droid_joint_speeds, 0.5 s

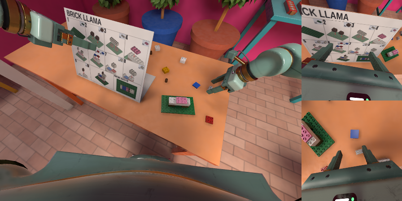R joints 114 67 -112 114 -101 61 -36, 518 -260 61, 19 37 -91, 88 -47 0, 62. L joints 59 66 -15 131 -131 98 -10, 519 273 252, 61 -35 -71, -50 -86 0, 110. Torso joints 180. Base. Camera 205 6 452, 47 5 -88, 9 -100 0

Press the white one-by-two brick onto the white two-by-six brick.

[-0.03, 0.04, -0.01, -0.12, 0.03, -0.04, 0.00, 0.44, 0.00, 0.00, 0.00, 0.00, 0.00, 0.00, 0.00, 0.00, 0.001, 0.000, 0.000, 0.000]
